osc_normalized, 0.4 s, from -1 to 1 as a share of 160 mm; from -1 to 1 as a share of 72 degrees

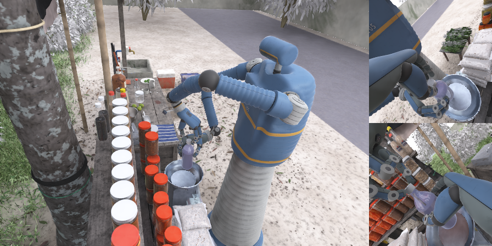R 503 -17 492, 35 90 -26, 93 -36 0, 77, tips 25 21 198, 36 123 199, 7 125 199, -22 123 193. L 505 -8 621, -1 0 -100, 90 -43 -1, 43, tips 30 -40 198, 42 -109 200, 11 -109 199, -19 -67 96. Camera 682 1306 1624, -9 -83 -55, -100 6 7

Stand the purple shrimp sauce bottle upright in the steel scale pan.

[0.000, 0.000, 0.000, 0.000, 0.000, 0.000, 0.19, 0.000, 0.000, 0.000, 0.000, 0.000, 0.000, 0.000, 0.000, 0.000, 0.000, 0.000, 0.000, -0.008, -0.001, 0.062, 0.000, 0.000, 0.000, 0.16, -0.008, 0.074, 0.000, 0.001, -0.075, 0.000, 0.003, -0.072, 0.002, 0.000, 0.014, 0.046]
